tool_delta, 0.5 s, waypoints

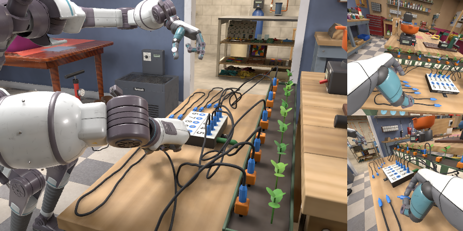R -34 378 718, -22 78 59, 93 -2 37, 0, tips 24 44 133, 27 71 135, 9 56 79. L 59 218 1207, -6 76 -64, -100 0 9, 50, tips 21 -9 153, 21 -106 154, 8 -54 93. Base. Camera 409, 0 37 93, 100 0 0

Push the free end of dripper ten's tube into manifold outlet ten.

R525520484495468483500t501506498i501494497m500500500 L500500500500500500499t501500500i500500500m500500500 B500500500
